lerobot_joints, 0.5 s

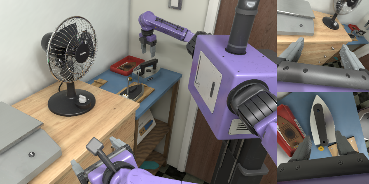R joints 122 127 75 103 -59 -142 -6, 209 -666 166, -13 -9 -99, -59 81 1, 62. L joints 136 88 46 103 -6 -67 138, 511 301 320, 35 -87 -36, -87 -44 22, 94. Torso joints 814. Base. Camera 495 757 775, -14 -84 -52, -99 13 5
{"right_j1.pos": 122.4, "right_j2.pos": 126.7, "right_j3.pos": 74.7, "right_j4.pos": 103.5, "right_j5.pos": -58.7, "right_j6.pos": -141.9, "right_j7.pos": -5.9, "right_grip.pos": 66, "left_j1.pos": 135.8, "left_j2.pos": 88.0, "left_j3.pos": 45.6, "left_j4.pos": 102.9, "left_j5.pos": -6.1, "left_j6.pos": -66.7, "left_j7.pos": 138.0, "left_grip.pos": 100, "t1.pos": 814.4, "forward.pos": 0.0, "left.pos": 0.0, "turn_left.pos": 0.0}

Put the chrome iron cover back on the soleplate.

{"right_j1.pos": 124.1, "right_j2.pos": 127.5, "right_j3.pos": 73.0, "right_j4.pos": 102.5, "right_j5.pos": -62.2, "right_j6.pos": -140.6, "right_j7.pos": -7.7, "right_grip.pos": 66, "left_j1.pos": 135.9, "left_j2.pos": 88.0, "left_j3.pos": 45.7, "left_j4.pos": 102.9, "left_j5.pos": -6.1, "left_j6.pos": -66.7, "left_j7.pos": 138.1, "left_grip.pos": 100, "t1.pos": 814.0, "forward.pos": 0.0, "left.pos": 0.0, "turn_left.pos": 0.0}
